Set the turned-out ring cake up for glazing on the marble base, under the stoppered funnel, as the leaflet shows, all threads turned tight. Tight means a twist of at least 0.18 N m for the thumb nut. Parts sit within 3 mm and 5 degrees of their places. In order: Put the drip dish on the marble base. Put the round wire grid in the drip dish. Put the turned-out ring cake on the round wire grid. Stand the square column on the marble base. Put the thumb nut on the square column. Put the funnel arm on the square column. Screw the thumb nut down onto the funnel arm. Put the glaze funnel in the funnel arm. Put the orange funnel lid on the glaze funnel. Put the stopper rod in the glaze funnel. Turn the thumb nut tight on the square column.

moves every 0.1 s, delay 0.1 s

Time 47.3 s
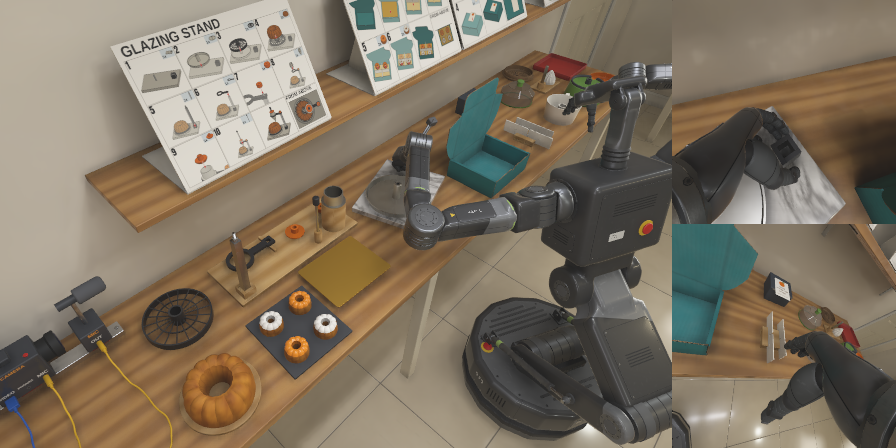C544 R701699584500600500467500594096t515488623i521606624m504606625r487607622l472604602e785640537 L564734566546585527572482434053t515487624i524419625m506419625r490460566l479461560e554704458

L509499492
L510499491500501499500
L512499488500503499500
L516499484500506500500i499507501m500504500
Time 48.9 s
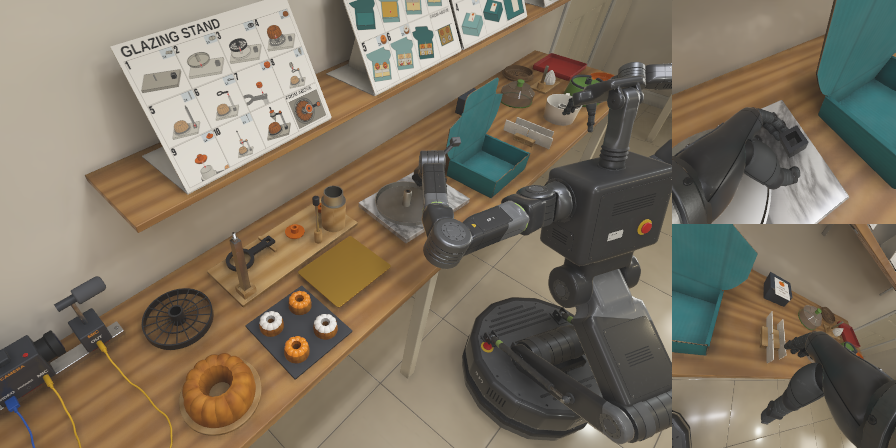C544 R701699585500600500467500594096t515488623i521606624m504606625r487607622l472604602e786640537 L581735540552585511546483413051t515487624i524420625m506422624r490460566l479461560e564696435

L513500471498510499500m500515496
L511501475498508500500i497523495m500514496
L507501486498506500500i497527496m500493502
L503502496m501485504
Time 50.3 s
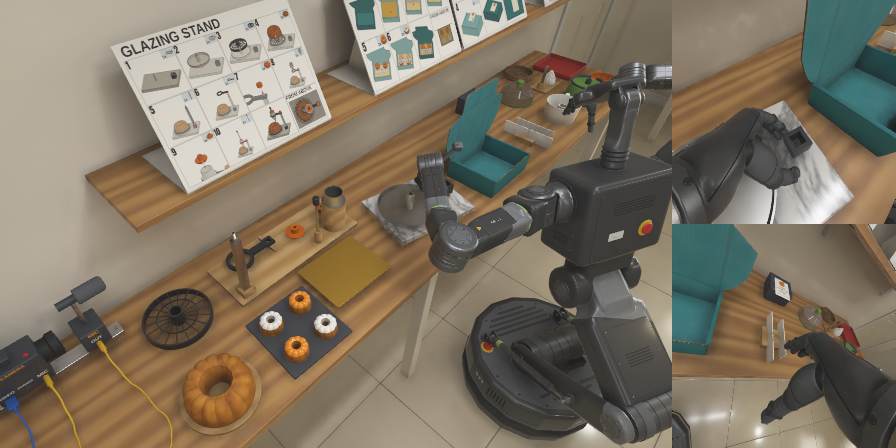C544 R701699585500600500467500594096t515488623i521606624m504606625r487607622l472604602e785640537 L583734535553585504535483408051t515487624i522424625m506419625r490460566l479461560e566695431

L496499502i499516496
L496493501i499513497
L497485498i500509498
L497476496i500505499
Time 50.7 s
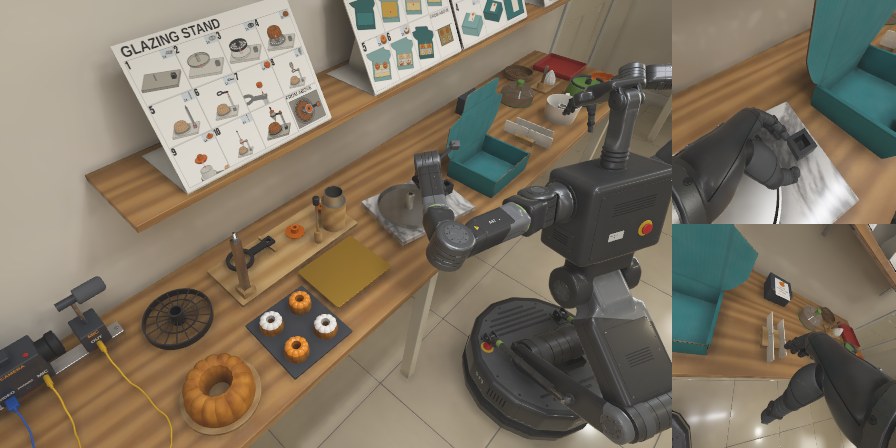C544 R701699584500600500467500594096t515488623i521606624m504606625r487607622l472604602e785640537 L581733536553585504535482408047t515487624i522431624m506419625r490460566l479461560e565696433

L498471495500500500500i500502500
L498468497500499500500i501497501
L498465501500497500500i502488502
L498461507500495500500i502487501
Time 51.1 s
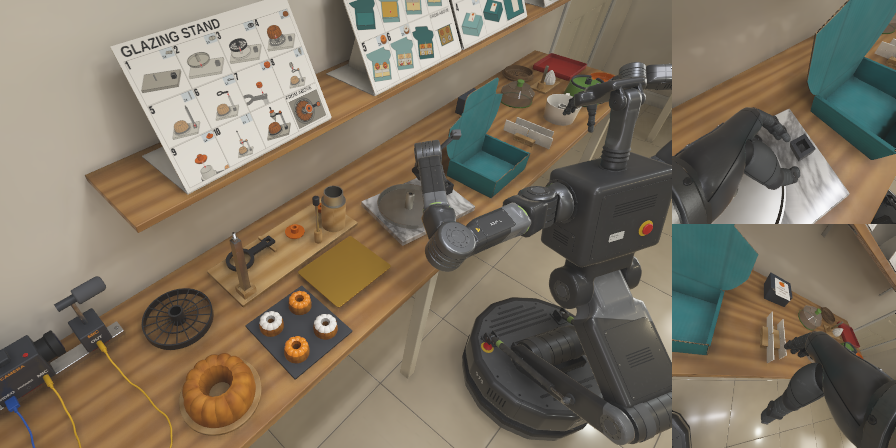C544 R701699584500600500467500594096t515488623i521606624m504606625r487607622l472604602e785640537 L579723535553585504536482409047t515487624i522431624m506419625r490460566l479461560e565696433

L498455512500492500500i501490501
L498450514500491500500
L497448514500490500500
L497449513500491500500
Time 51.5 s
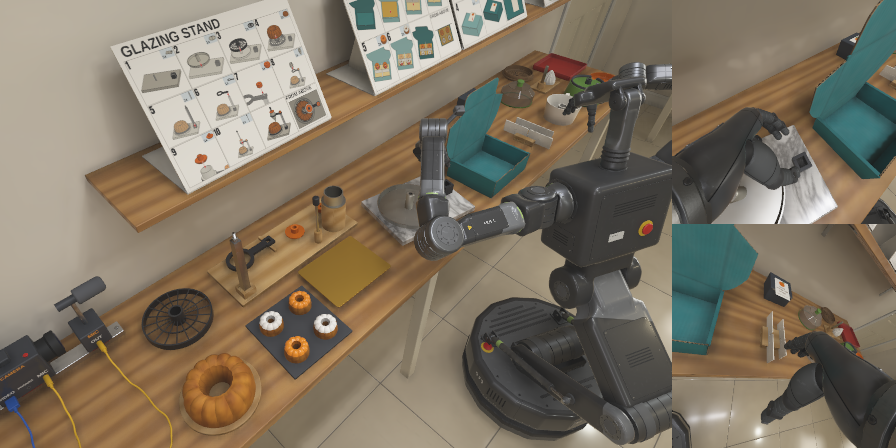C544 R701699584500600500467500594096t515488623i521606624m504606625r487607622l472604602e785640537 L578705540552585510546482413053t515487624i524419626m506419625r490460566l479461560e560698442

L498454512500492500500e482509555
L499460510500494500500e487503551
L500469507500496500500e492498538
L500480504
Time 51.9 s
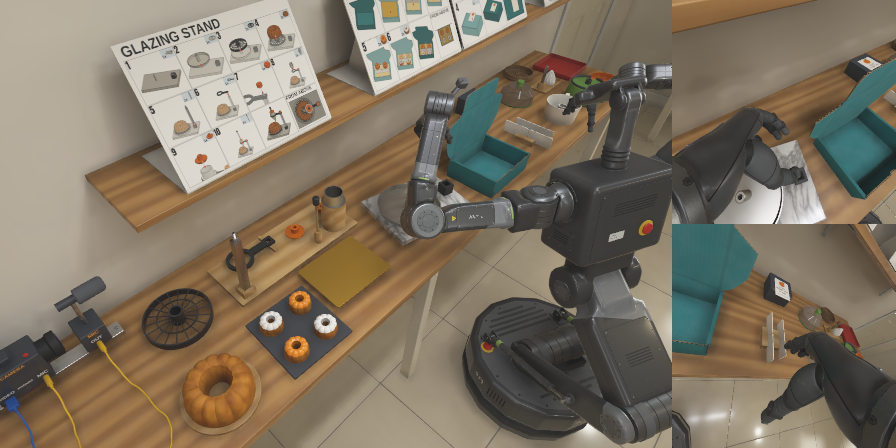C544 R701699584500600500467500594096t515488623i521606624m504606625r487607622l472604602e785640537 L577689544551585515554482418053t515487624i524419626m506419625r490460566l479461560e553701462

L501491502
hold
hold
hold
B500501500
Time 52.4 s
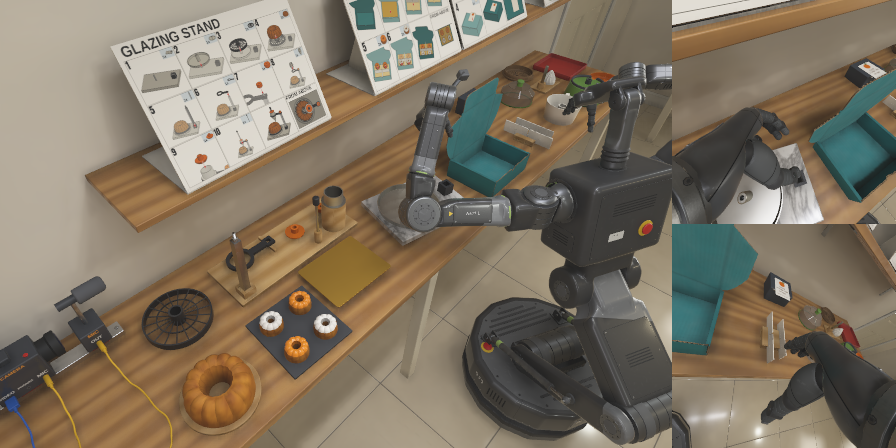C544 R701699584500600500467500594096t515488623i521606624m504606625r487607622l472604602e785640537 L576685545551585516555482419053t515487624i524419626m506419625r490460566l479461560e552700468

B499504501
B498509503
B496515504
B495520505
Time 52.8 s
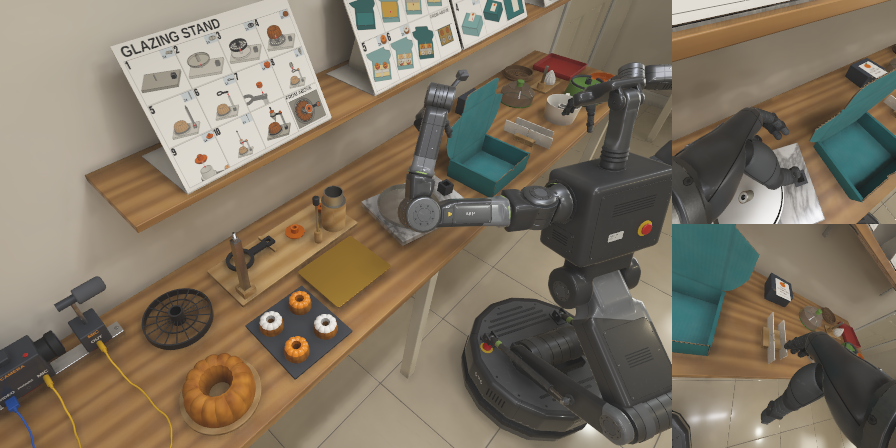C544 R700699584500600500467500594096t515488623i521606624m504606625r487607622l472604602e784640537 L575685544551585516555482419053t515487624i524419626m506419625r490460566l479461560e550700467

B494525506
B492530508
B491534509
B490538510
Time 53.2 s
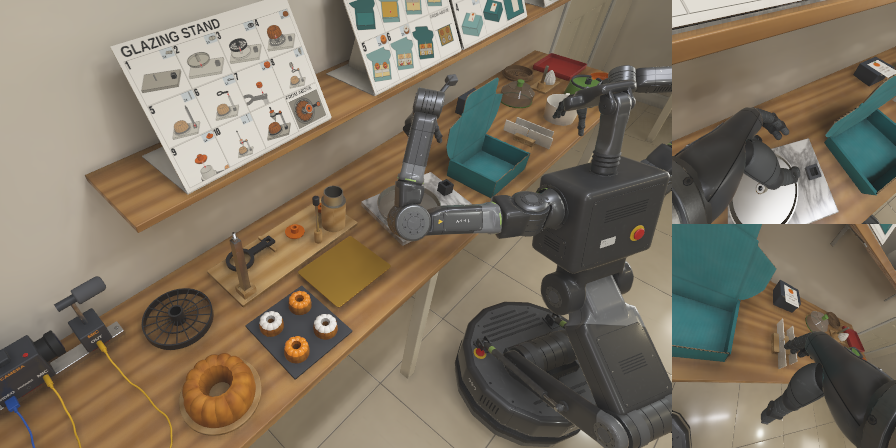C544 R689699578500600500465500594096t515488623i521606624m504606625r487607622l472604602e774640533 L565685536550585517557482420053t515487624i524419626m506419625r490460566l479461560e542700458

B489542511
B488547512
B487551513
B486554513
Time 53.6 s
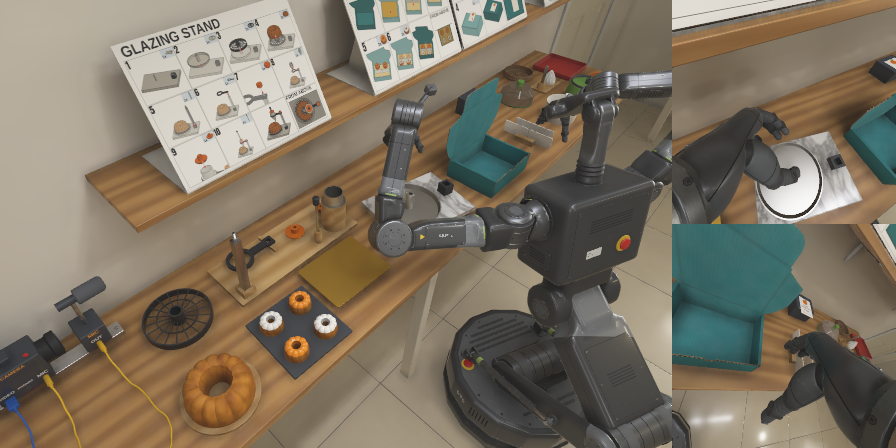C544 R671699568500600500462500592096t515488623i521606624m504606625r487607622l472604602e757640525 L549685522550585518559482422053t515487624i524419626m506419625r490460566l479461560e528700443

B485557514
B484560515
B483564517
B483566517
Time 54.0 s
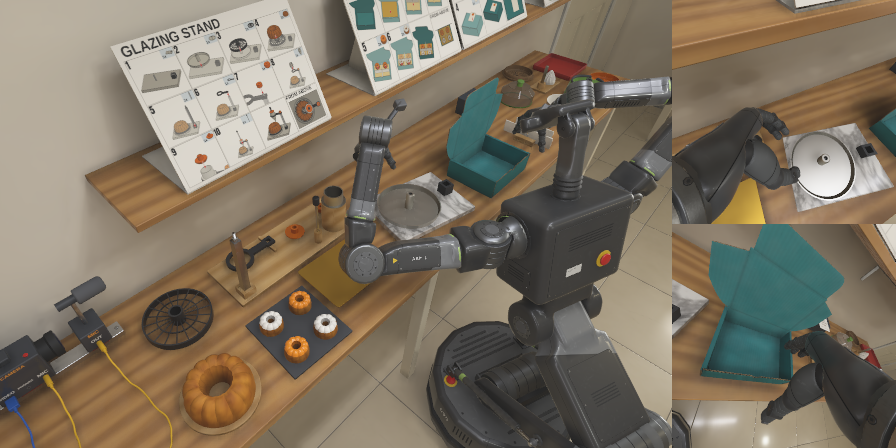C544 R647699553500600500458500591096t515488623i521606624m504606625r487607622l472604602e735640514 L526685502549585520562482424053t515487624i524419626m506419625r490460566l479461560e509700423

B483568517
B482570518
B481571519
B480572519
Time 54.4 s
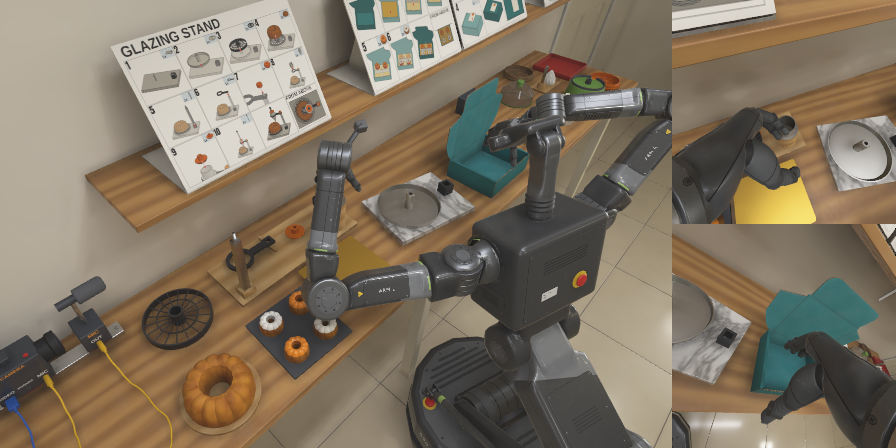C544 R619699534500600500454500589096t515488623i521606624m504606625r487607622l472604602e709640499 L501685477548585523566482427053t515487624i524419626m506419625r490460566l479461560e488700397

B480573518
L501498499 B481573518
B481573519
B481573519
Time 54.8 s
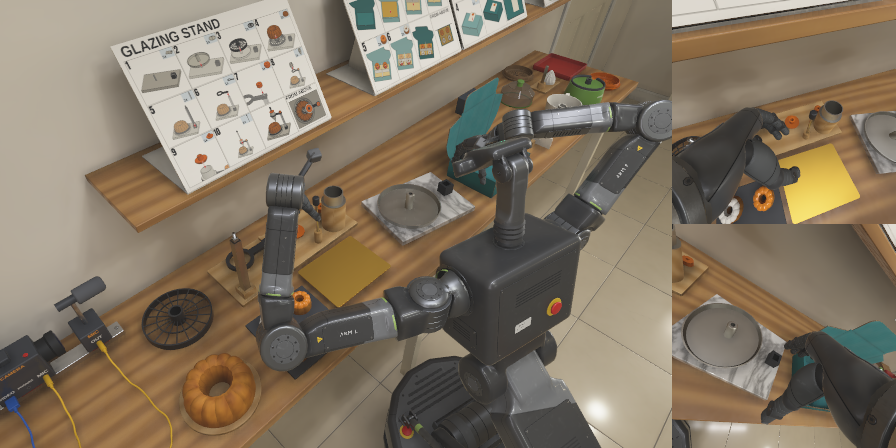C544 R590699511500600500449500586096t515488623i521606624m504606625r487607622l472604602e682640482 L475685448547585526570482431053t515487624i524419626m506419625r490460566l479461560e467700368

B481573519
B481570518
B481570518
B482568517
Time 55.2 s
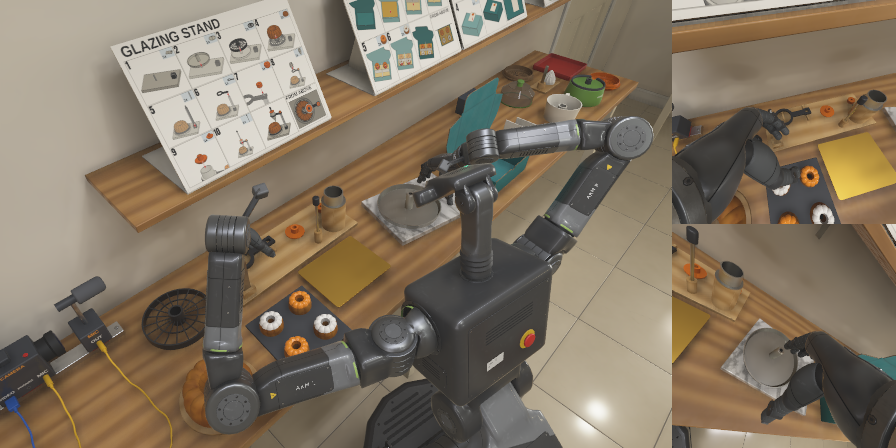C544 R562699488500600500444500583096t515488623i521606624m504606625r487607622l472604602e655640463 L451685418545585528574482435053t515487624i524419626m506419625r490460566l479461560e447700338

B483565516
B483564516
B484561516
B485558515
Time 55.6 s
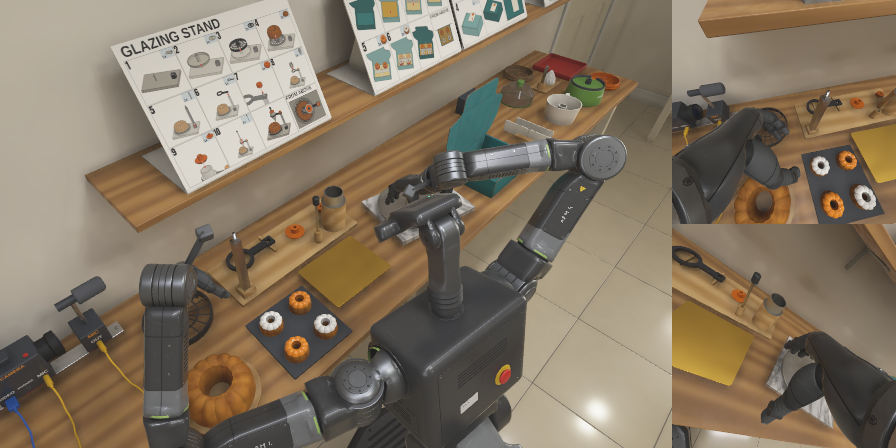C544 R538699465500600500440500580096t515488623i521606624m504606625r487607622l472604602e633640445 L431685390544585530577482439053t515487624i524419626m506419625r490460566l479461560e430700310

B486553514
B487550513
B488547512
B489543511
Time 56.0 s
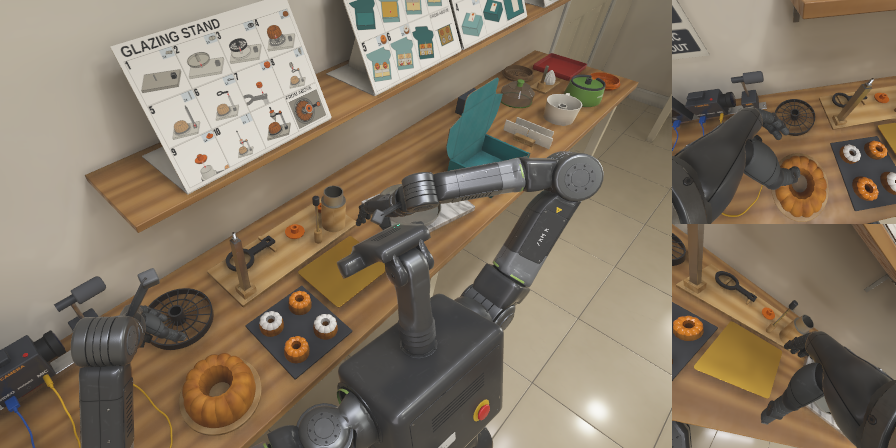C544 R519699445500600500437500578096t515488623i521606624m504606625r487607622l472604602e614640429 L415685366543585532579482442053t515487624i524419626m506419625r490460566l479461560e418700285

B490538510
B491534509
B493530507
B494525506
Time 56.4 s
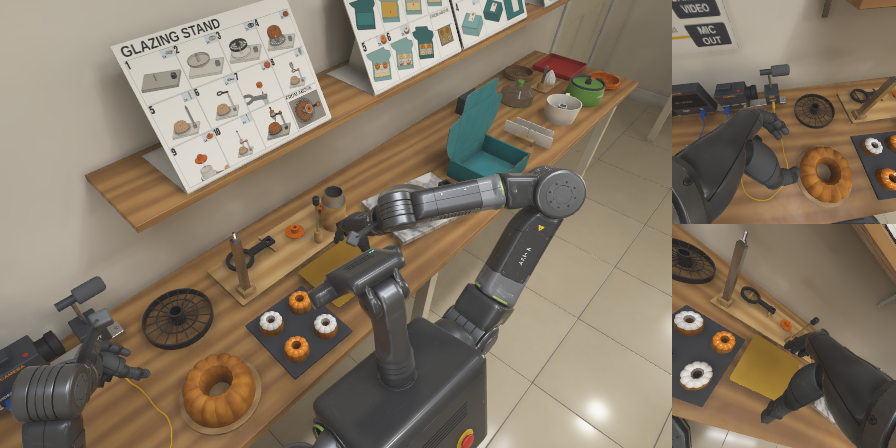C544 R506699430500600500435500576096t515488623i521606624m504606625r487607622l472604602e601640417 L404685348542584533581482444053t515487624i524419626m506419625r490460566l479461560e409700268

B495519505
B496514504
B498509502
B499505501
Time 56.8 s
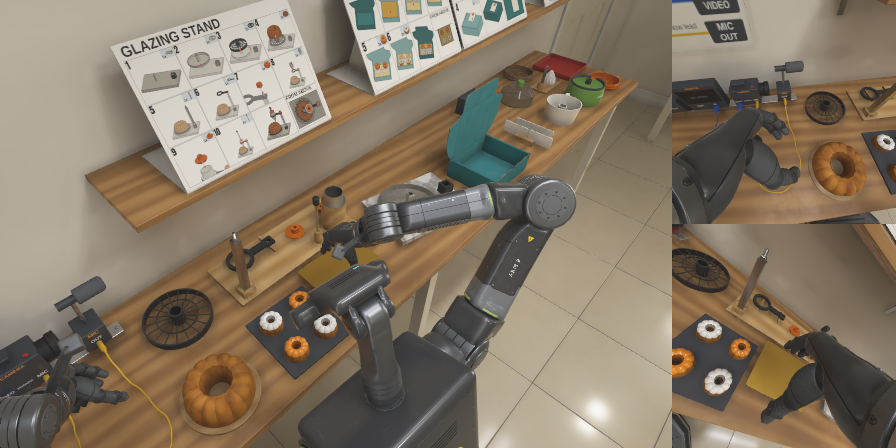C544 R499699422500600500434500575096t515488623i521606624m504606625r487607622l472604602e595640411 L399685338541584534582482446053t515487624i524419626m506419625r490460566l479461560e405700258

hold
hold
hold
hold
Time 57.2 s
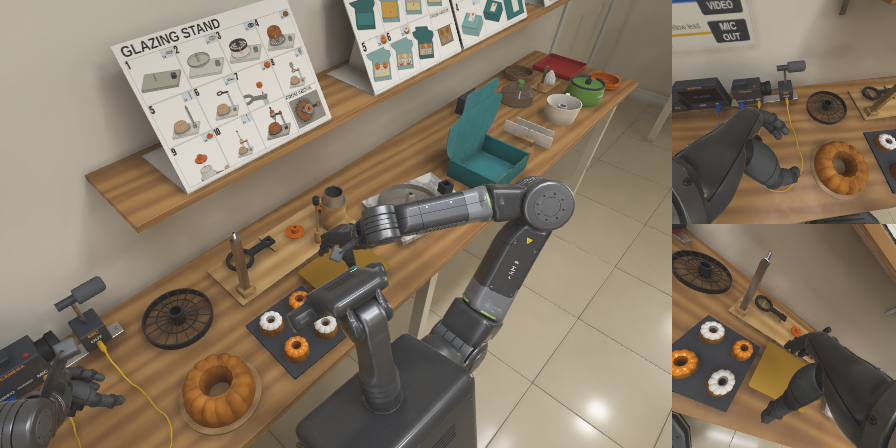C544 R498699421500600500433500575096t515488623i521606624m504606625r487607622l472604602e594640410 L398685337541585534582482446053t515487624i524419626m506419625r490460566l479461560e405700257

hold
R502499501
R504498503500501501500
R506495506500502502500
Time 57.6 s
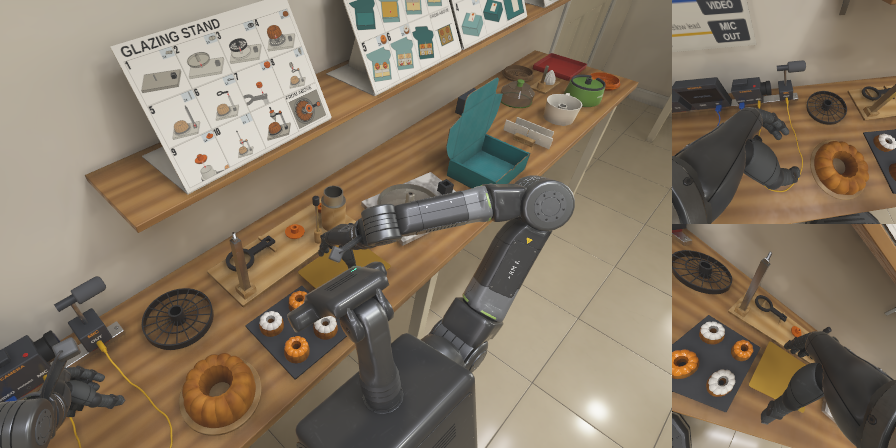C544 R498699421500600500433500575096t515488623i521606624m504606625r487607622l472604602e594640410 L398685337541585534582482446053t515487624i524419626m506419625r490460566l479461560e405700257

R509493510500504504500
R512491514499505505500e517509497
R516489517499506506500e521511496
R519488519499507508500e524515496
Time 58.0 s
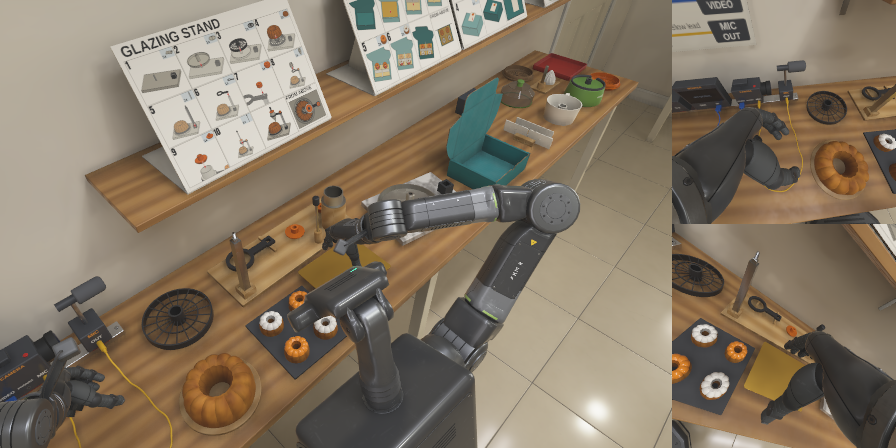C544 R501697425496600500437498578096t515488623i521606624m504606625r487607622l472604602e598643410 L398685337541585534582482446053t515487624i524419626m506419625r490460566l479461560e405700257

R522488521498508509500e527520498
R524489523497509510500e529524498
R525490525496509510500e529528500
R526493524496508511500e529533501
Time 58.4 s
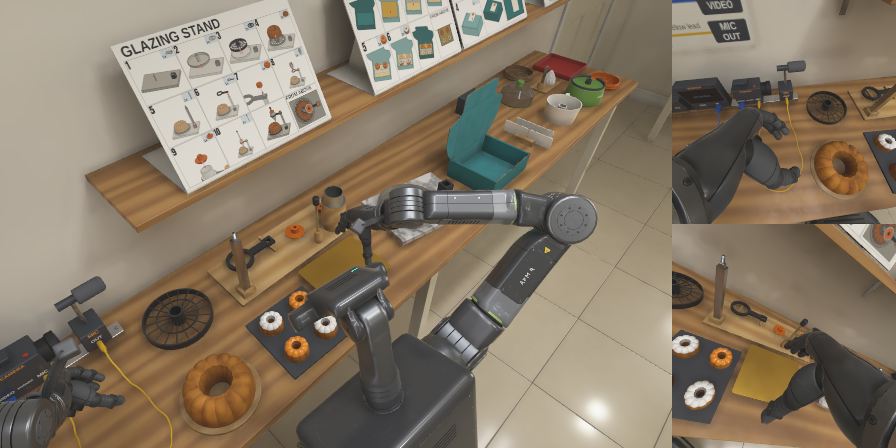C544 R508693433484599498446493584096t515488623i521606624m504606625r487607622l472604602e609650409 L398685337541585534582482446053t515487624i524419626m506419625r490460566l479461560e405700257

R526496524495508512500e529538503
R524499522494507512500e526541506
R521503521493505513500e522545509
R516507519492503512500
